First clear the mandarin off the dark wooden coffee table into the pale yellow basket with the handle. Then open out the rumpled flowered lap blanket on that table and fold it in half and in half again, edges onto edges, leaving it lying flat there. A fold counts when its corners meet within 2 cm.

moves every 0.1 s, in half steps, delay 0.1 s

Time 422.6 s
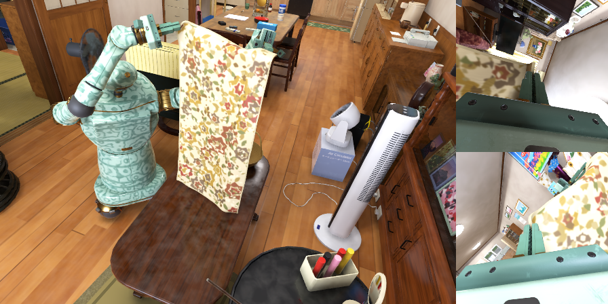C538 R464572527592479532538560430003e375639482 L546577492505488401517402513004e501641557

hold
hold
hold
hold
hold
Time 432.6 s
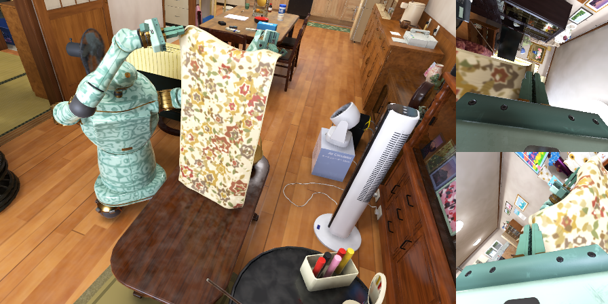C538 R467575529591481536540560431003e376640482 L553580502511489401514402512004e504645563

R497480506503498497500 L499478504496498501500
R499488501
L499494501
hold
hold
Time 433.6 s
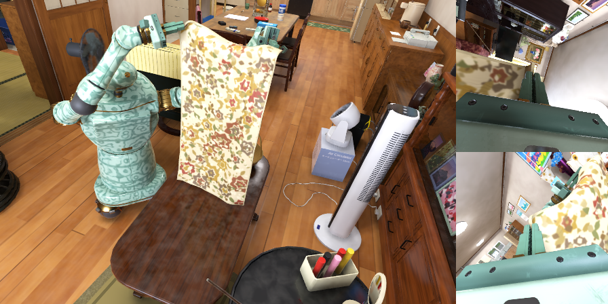C538 R467572529591480537541561432003e377638484 L553577503512488401514402514004e502641563

L499498501
hold
hold
hold
hold
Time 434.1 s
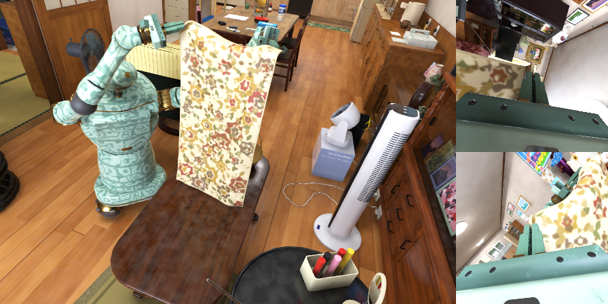C538 R467572529591480537541561432003e377638484 L553577503512488401514402514004e502641563

hold
hold
hold
hold
hold
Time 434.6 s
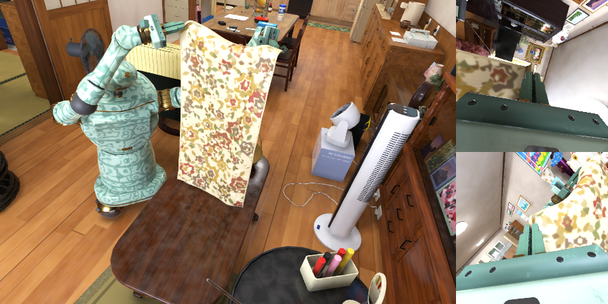C538 R467572529591480537541561432003e377638484 L553577503512488401514402514004e502641563

hold
hold
hold
hold
hold
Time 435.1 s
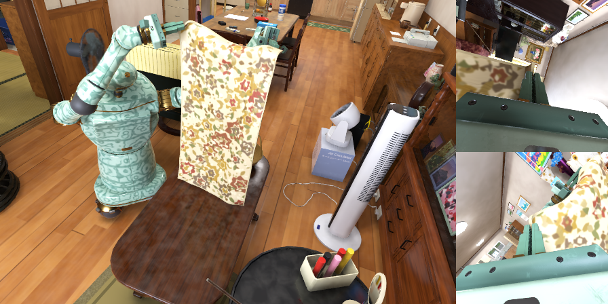C538 R467572529591480537541561432003e377638484 L553577503512488401514402514004e502641563

hold
hold
hold
hold
hold
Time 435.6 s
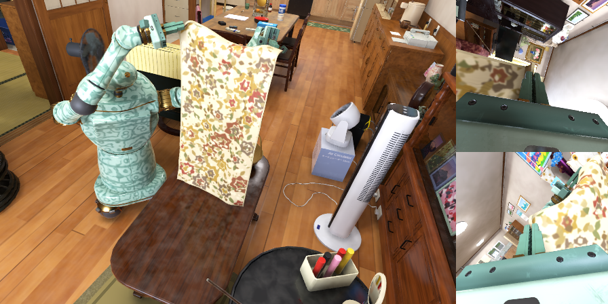C538 R467572529591480537541561432003e377638484 L553577503512488401514402514004e502641563

hold
hold
R490508482496504501500 L492508480500500500500
R482520456491508506500 L482520456501502499500
R472532429487510513500 L472530429504502496500
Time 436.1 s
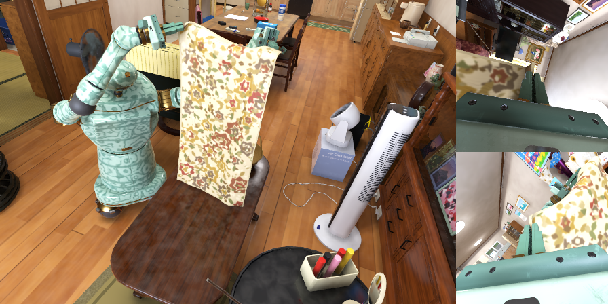C538 R466574526592481535539559430003e376638483 L552579500512488401514402513004e503642562

R468538419484512515500 L467536418506502494500
R464540415483514517500 L464540415506502494500
R465542414481516518500 L465542414506502494500
R467546418483516520500 L468544419506502494500e500532469
R468548425483516523500 L469548426507504496500e499530473
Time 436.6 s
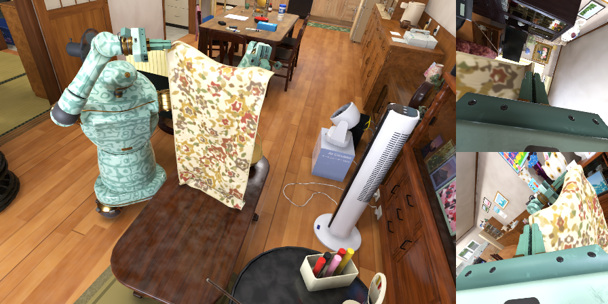C538 R458585503597500524521552417003e365642472 L544590477510494401509401507004e504653552

R474552433483516525500 L472554435507504496500e500534475
R475556440483516528500 L474556439509502494500e500532477
R476558445484516530500 L476558445509502494500
R476560445484516530500 L476560445509504494500
R476562442484514530500 L476562442509504494500
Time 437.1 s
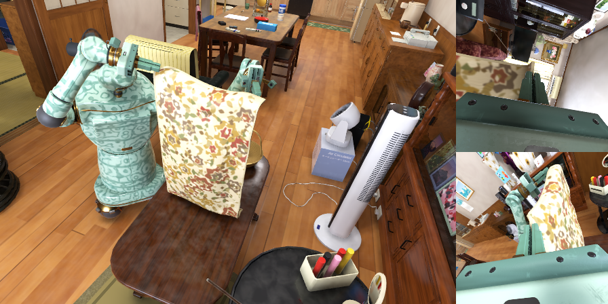C538 R451601485596526508497541409003e355642466 L537605459507501400504400499004e504662545

R473564442486514531500 L473564442511502492500
R473570442488514531500 L473570442511502489500
R472574443491512531500 L472574440511502486500
R472578440491512531500 L472578438511500483500
R472580440491512531500 L469580438513500482500
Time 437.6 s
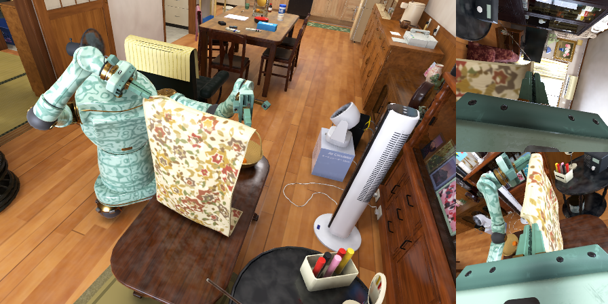C538 R445620468585551493476526406003e348643463 L530625442505511401494401488004e502671539

R471580442493512532500 L471580439513502482500
R472580443494510531500 L472578440513502482500
R472580446497506528500 L471578442509500483500
R472580446500504525500 L469582443504502482500
R472582446501502524500 L471582445502502482500
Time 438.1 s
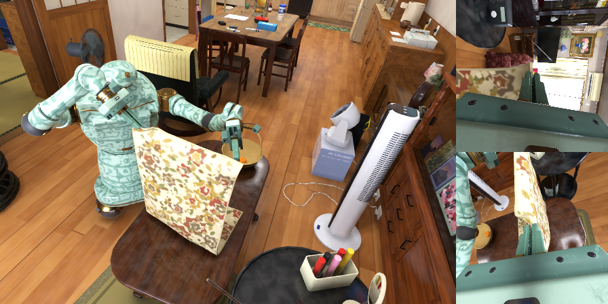C538 R437643452567572483464513408003e344648459 L523647424507521402478405478004e498679531

R472582449501500524500 L472580443502502482500
R472580449501498521500 L471578445502502482500
R472576452501498521500 L471576447502502482500
R478564460501500518500 L478564457500502486500
R483546472501500513500 L483546469500502489500
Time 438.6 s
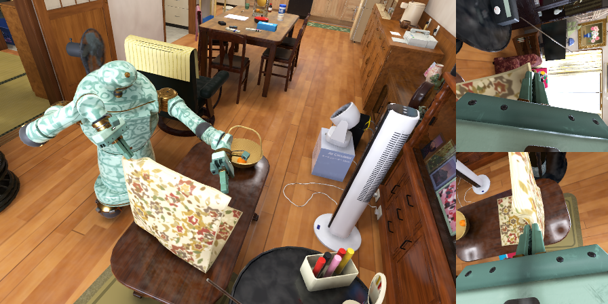C538 R430665438552584485463506407003e341657455 L515670408508521403462411477003e491688525

R489524486500500508500 L490524484
hold
hold
hold
hold
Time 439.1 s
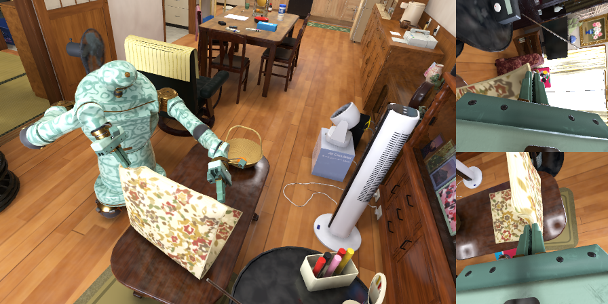C538 R429670435547587485462505407003e341659455 L514674405509521403458412477003e488690522

hold
R500496503
hold
hold
hold
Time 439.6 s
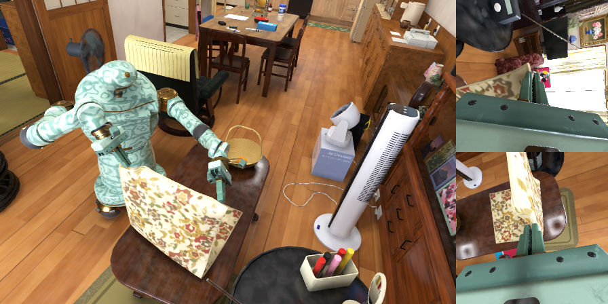C538 R429670435547587485462505407003e341659455 L514674405509521403458412477003e488690522

hold
hold
hold
hold
hold
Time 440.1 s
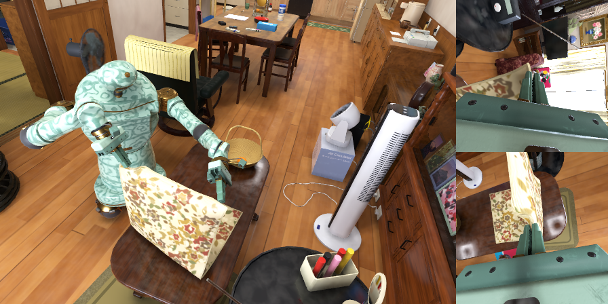C538 R429670435547587485462505407003e341659455 L514674405509521403458412477003e488690522

hold
hold
hold
hold
hold
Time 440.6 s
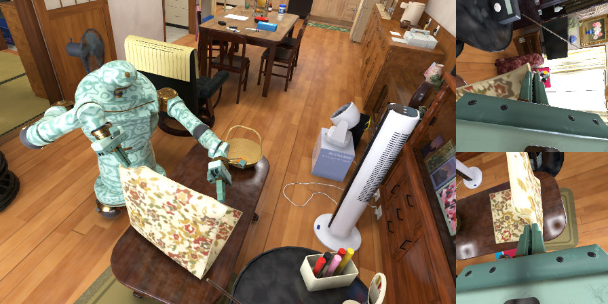C538 R429670435547587485462505407003e341659455 L514674405509521403458412477003e488690522

hold
hold
hold
hold
hold
hold
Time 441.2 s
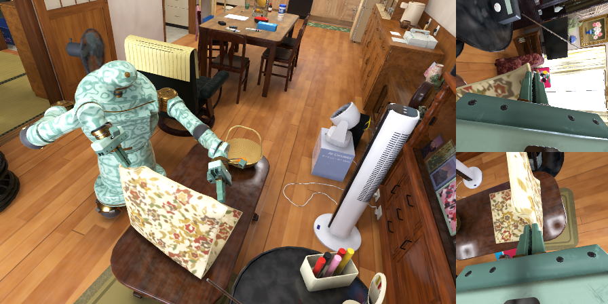C538 R429670435547587485462505407003e341659455 L514674405509521403458412477003e488690522

hold
hold
R484512493 L485504484496498496500
R468528481500498503500 L466510466493496493500
R449542469500498506500 L448516447490494493500
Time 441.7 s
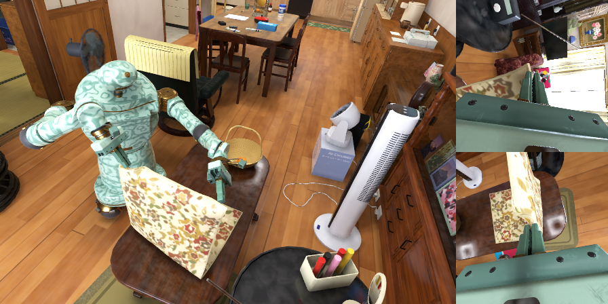C538 R428671434547587485462504407003e340660454 L513675404509520402458412478003e487690522

R442550464500498508500 L444518440489492491500
R445558467500496511500 L445528445490492490500
R452564471501496513500 L455540454493492493500
R469566480500496514500 L473552473497496494500
R486562494499494513500 L489554494504500496500
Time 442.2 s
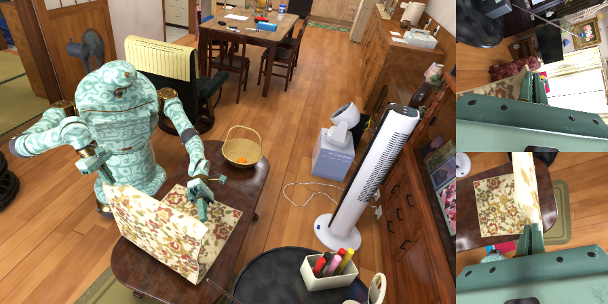C538 R415686425541590487465502406003e330669451 L499683389516512402453414482003e473690512

R503544517499492510500 L506542514514504497500
R513524535499492507500 L517522528523510500500
R521502552497490506500 L522502543528514503500
R528492562499490504500 L527492552531516506500
R533496574499488507500 L534496565534516506500
